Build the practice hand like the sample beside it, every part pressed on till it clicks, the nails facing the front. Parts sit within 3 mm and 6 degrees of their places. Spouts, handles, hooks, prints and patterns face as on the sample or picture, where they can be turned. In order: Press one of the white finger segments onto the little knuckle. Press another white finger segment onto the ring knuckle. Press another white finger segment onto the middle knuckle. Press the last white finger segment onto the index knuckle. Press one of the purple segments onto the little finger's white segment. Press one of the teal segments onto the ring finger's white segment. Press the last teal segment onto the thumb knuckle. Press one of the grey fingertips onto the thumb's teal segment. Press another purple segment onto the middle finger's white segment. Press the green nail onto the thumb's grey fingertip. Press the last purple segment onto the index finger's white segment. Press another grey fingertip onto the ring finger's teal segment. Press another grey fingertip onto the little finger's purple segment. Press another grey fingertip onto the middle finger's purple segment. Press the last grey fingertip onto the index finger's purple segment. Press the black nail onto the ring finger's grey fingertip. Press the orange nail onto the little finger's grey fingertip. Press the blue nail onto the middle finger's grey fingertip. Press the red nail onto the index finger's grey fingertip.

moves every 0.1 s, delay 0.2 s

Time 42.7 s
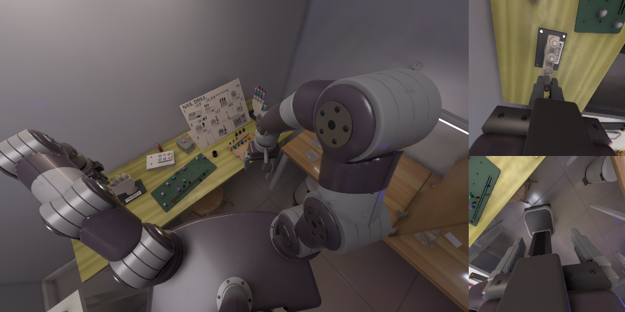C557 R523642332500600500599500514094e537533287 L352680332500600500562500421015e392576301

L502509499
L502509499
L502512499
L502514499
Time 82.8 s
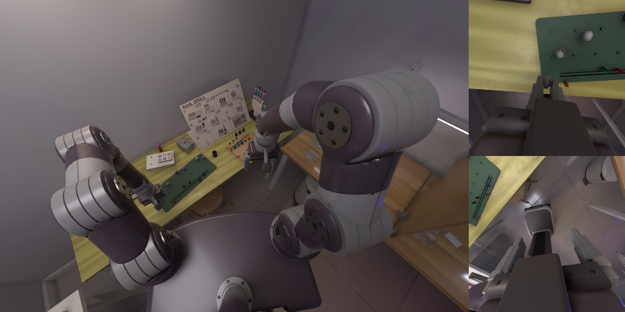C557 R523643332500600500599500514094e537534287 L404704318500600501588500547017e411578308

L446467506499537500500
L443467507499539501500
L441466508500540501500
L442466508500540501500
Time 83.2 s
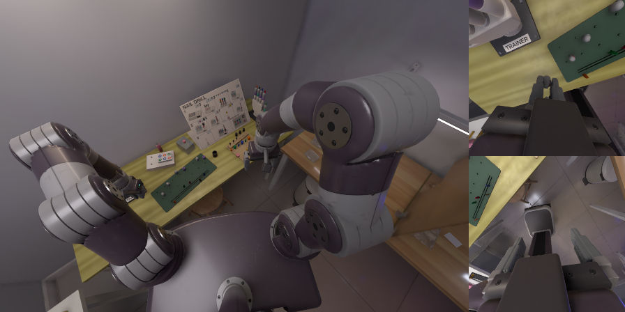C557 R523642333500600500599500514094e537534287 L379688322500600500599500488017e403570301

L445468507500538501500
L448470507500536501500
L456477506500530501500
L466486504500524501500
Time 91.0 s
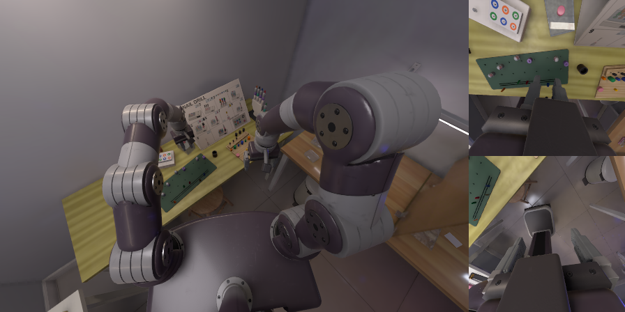C557 R523643332500600500599500514094e537534286 L445682385499600499580501560027e446581329

L519524511501492499500
L509528505501496499500
L503529502501498500500
L500530500
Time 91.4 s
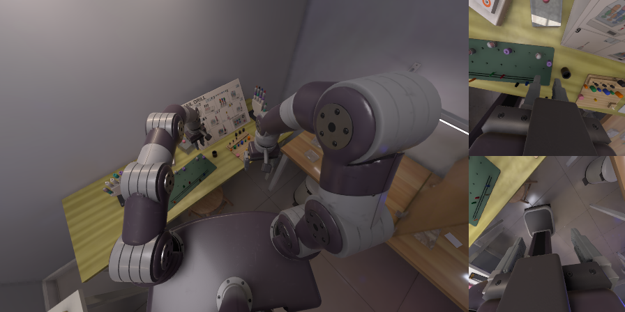C557 R523643332500600500599500514094e537534286 L452691389500600499574501568027e451593333

L499529499
L499526499
L500522499
L500516499
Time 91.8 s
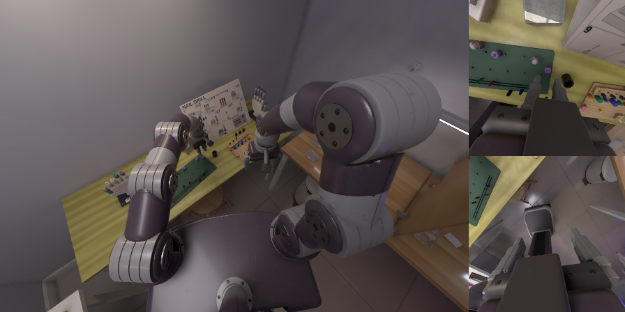C557 R523643332500600500599500514094e537534286 L453703389500600499573501568027e451604335

L500509499
hold
hold
hold
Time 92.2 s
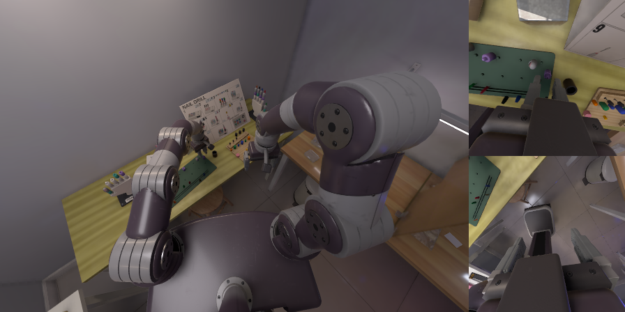C557 R523643332500600500599500514094e537534286 L453708390500600500573500568027e451608335

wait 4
L499500499
hold
L499499499
hold
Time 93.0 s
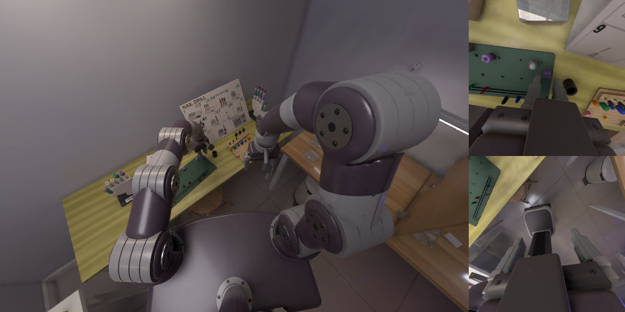C557 R523643332500600500599500514094e537534286 L452708390500600500573500568027e451608335

hold
L500501499
L500504499
L501509500
L501514500
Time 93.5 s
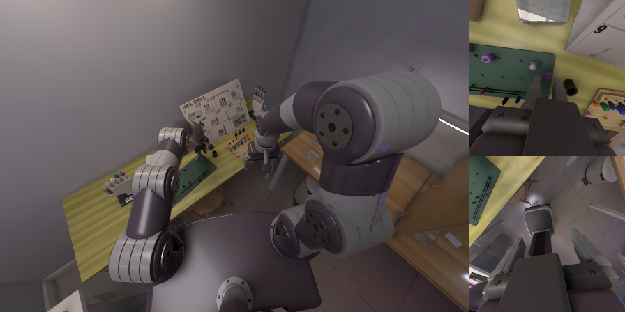C557 R523643332500600500599500514094e537534286 L452709390500600500573501568027e451609335

L501517499
L500516500
L500511500
L500506499
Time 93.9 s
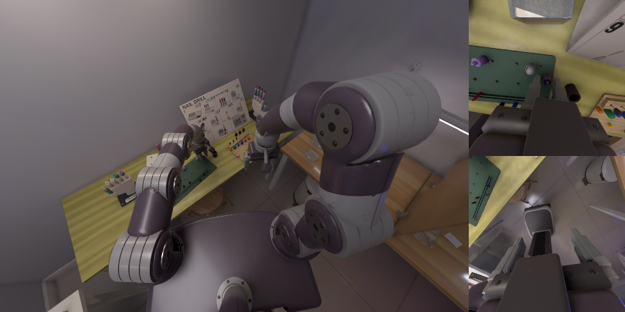C557 R523643332500600500599500514094e537534286 L453716390500600500573501568027e451617335

L500502499
L500500499501500500473
L500499499
hold
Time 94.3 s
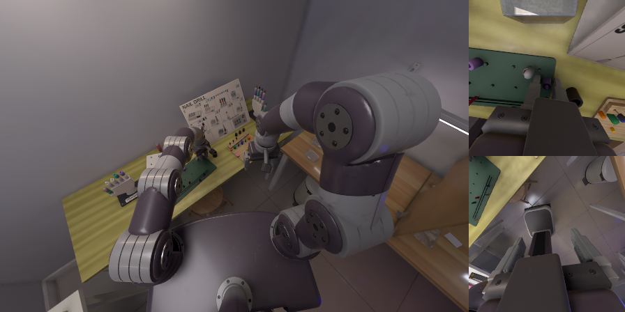C557 R523643332500600500599500514094e537534286 L453718390500600500573500568016e451619335

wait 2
L500496499
L500491499
L499482498
L496473496500498500500
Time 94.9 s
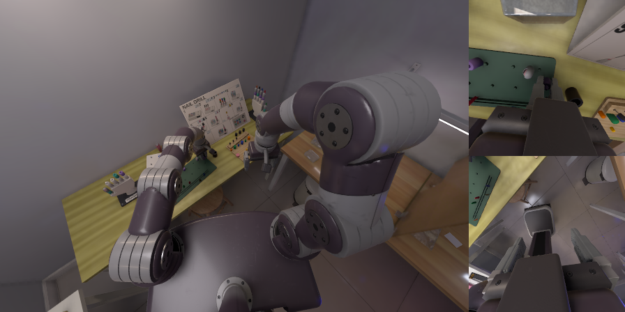C557 R523643332500600500599500514094e537534286 L453717390500600500573500568015e451617335

L487468492499494500500
L477467486499490500500
L465470479499485500500
L455474473499480500500
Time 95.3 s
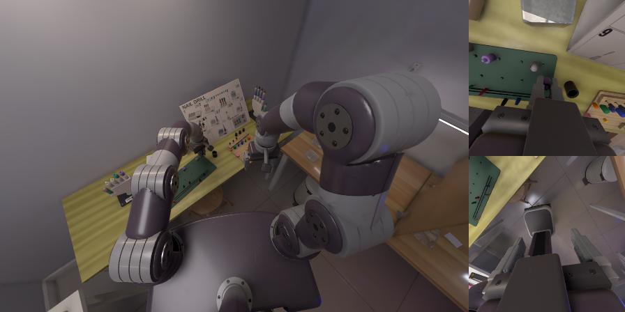C557 R523643332500600500599500514094e537534286 L449706388500600501569500572015e448602334

L448475469499477500500
L445474467500476500500
L444475467500475500500
L444475467499474500500
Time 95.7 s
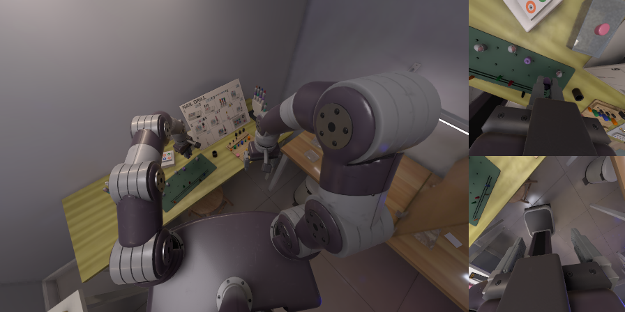C557 R523643332500600500599500514094e537534286 L429695377500600501545499589015e435585328

L444475466498475500500
L444474467499475501500
L444474467499475501500
L444475467499475501500
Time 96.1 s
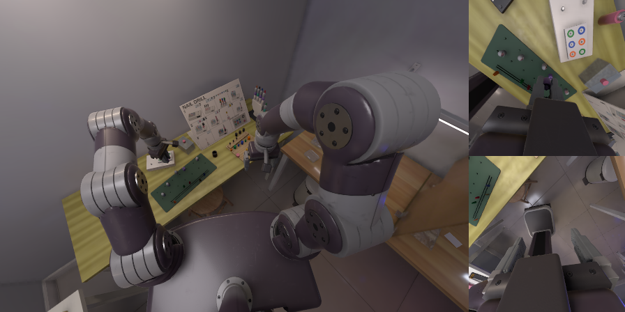C557 R523643332500600500599500514094e537534286 L403683361501600501505499600015e421574319

L444475467499475501500
L445475467499475500500
L446475468500475500500
L449477470500477501500
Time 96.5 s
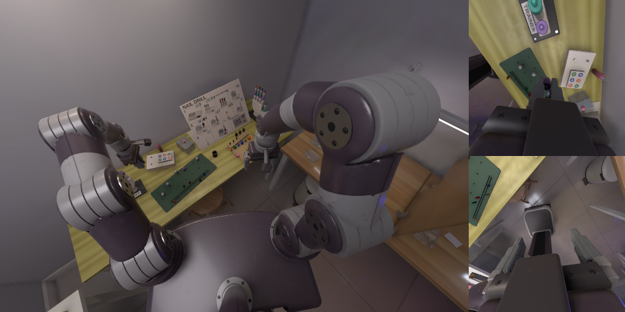C557 R523643332500600500599500514094e537534286 L382674349500600500473500596015e410568308

L457482475499481501500
L466487479499484501500
L477497486499489501500
L487506492500494500500
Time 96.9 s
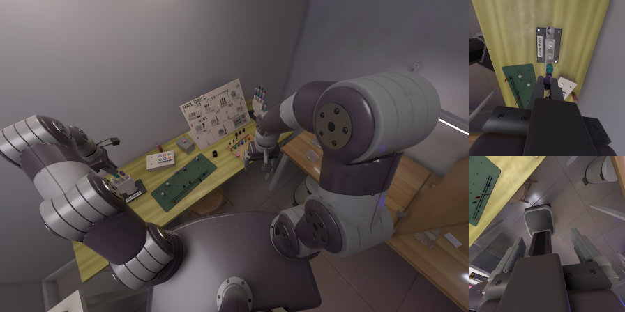C557 R523642332500600500599500514094e537534287 L362666338500600500445500583015e401566300

L495508496
L499506498
L501502499500500501500
hold
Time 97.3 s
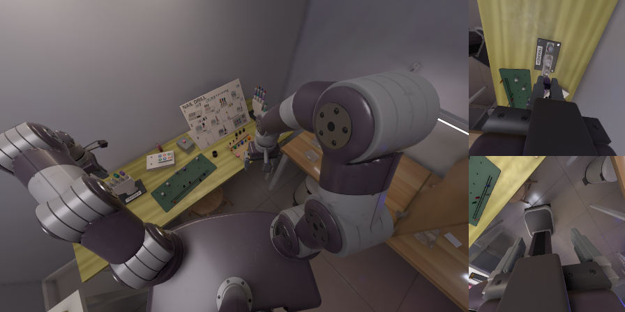C557 R523643332500600500599500514094e538534286 L357668335501600500438500579015e399569300

L502499499
hold
hold
hold
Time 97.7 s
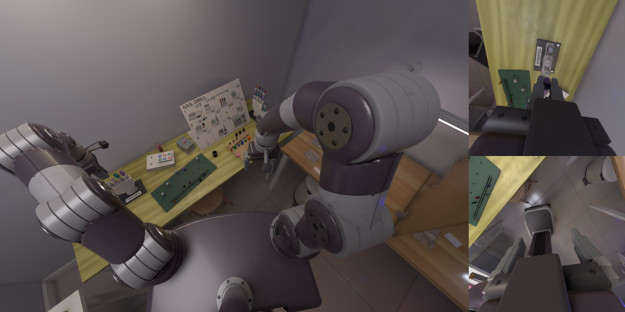C557 R523643332500600500599500514094e537534287 L357669335500600500438500579015e399569300

hold
hold
L502498499
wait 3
L502501499
L502504499
L502509500
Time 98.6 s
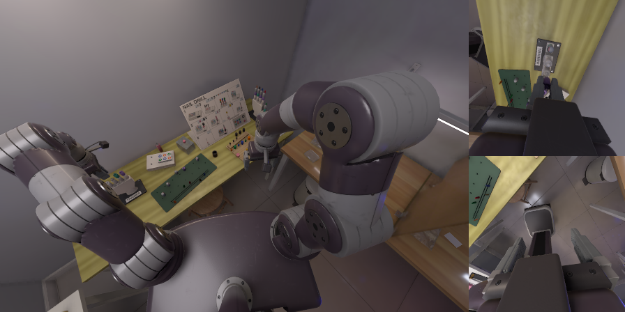C557 R523643332500600500599500514094e537534286 L357669335500600500438500579015e399569300

L501513500
L501513499
L501511499
L501510499
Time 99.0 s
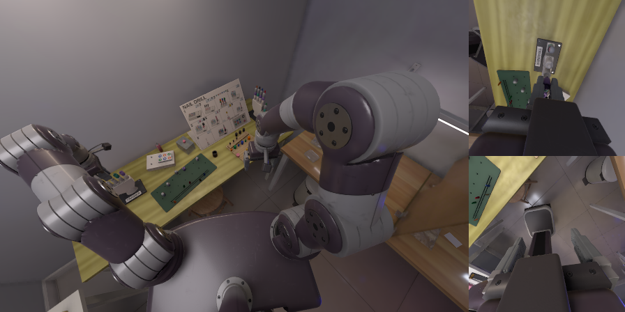C557 R523643332500600500599500514094e537534287 L357674335500600500438500579015e398572301

L501509499
L502509499
L503513498
L503515498
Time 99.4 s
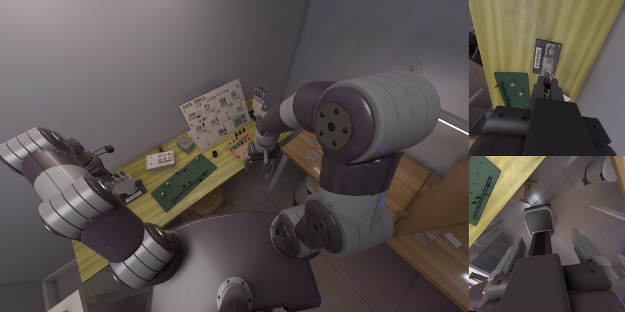C557 R523643333500600500599500514094e537534287 L356677336499600501438499579015e396574302

L502516498
hold
hold
L503517498
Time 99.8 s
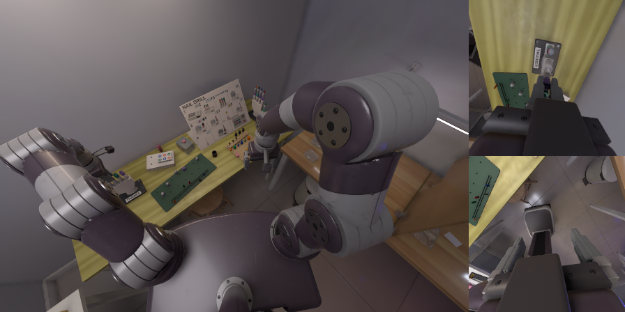C557 R522643333500600500599500514094e536534288 L356677336498600501438498579015e395574303

L503518498
L503520498
hold
L503520498
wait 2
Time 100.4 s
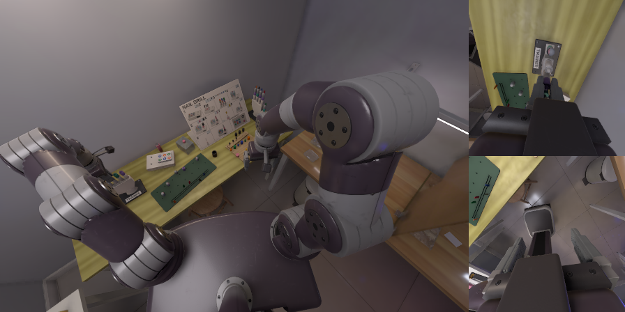C557 R522643333500600501599500514094e536534288 L355677336498600501438498579015e395575303

L502514499
L502508499
L502503499
L502499499499500499511
L502498499
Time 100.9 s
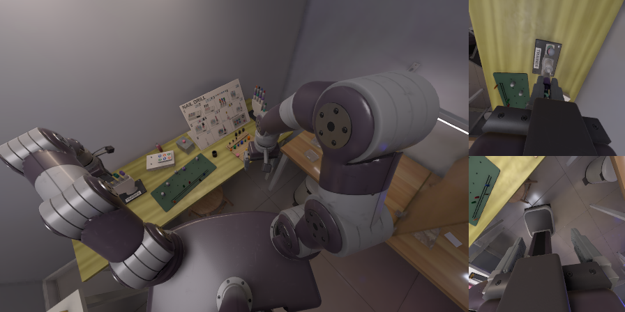C557 R523642333500600500599500514094e537534287 L357677336499600500438499579015e396574302

hold
L501497499
hold
hold
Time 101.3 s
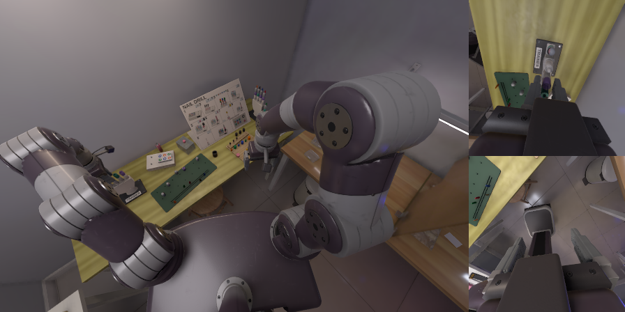C557 R523642332500600500599500514094e537534286 L357677335500600500438500579026e397574302

L501498499
L501495499
L502491499
L503484499
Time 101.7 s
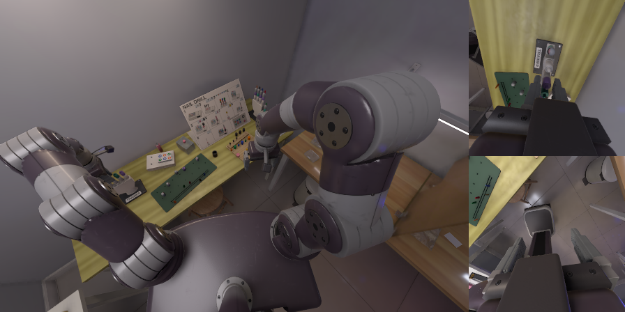C557 R523642332500600500599500514094e538534286 L357676335500600500438500579026e397573301

L505478500500499500500
L511479500
L520487501500498500487
L532499502500496500500
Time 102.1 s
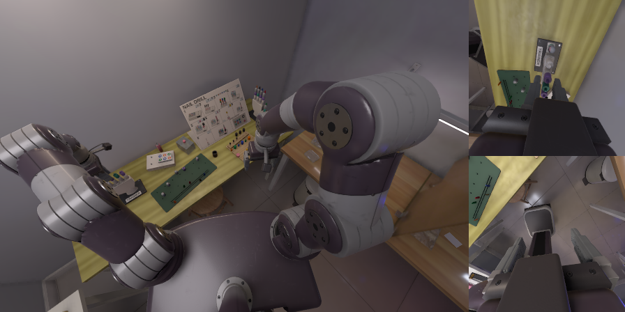C557 R523642332500600500599500514094e538534286 L358669336500600500437500578026e400568300

L542511503500495500500
L552519504500494500500
L559523504500494499500
L562525504501493499500
